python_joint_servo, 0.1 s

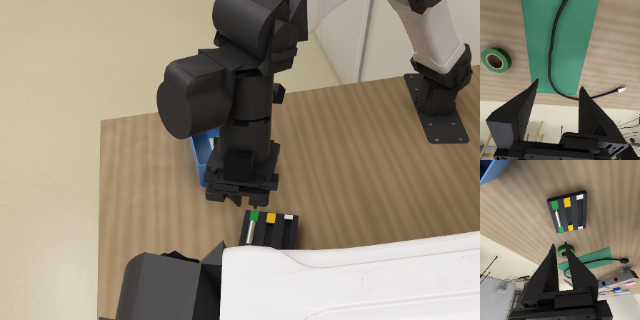R joints 41 37 59 71 80 -39, 401 -6 101, 6 27 -96, -99 17 -1, 18. L joints 1 24 78 77 90 4, 398 292 109, 2 0 -100, -6 100 0, 75. Camera 392 412 599, 3 -70 -71, -100 0 -4
right.servo_j([0.708, 0.644, 1.036, 1.237, 1.404, -0.674])
right.gripper.move(0.018)
left.servo_j([0.014, 0.413, 1.370, 1.341, 1.570, 0.074])
left.gripper.move(0.075)

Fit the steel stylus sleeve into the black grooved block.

finish()
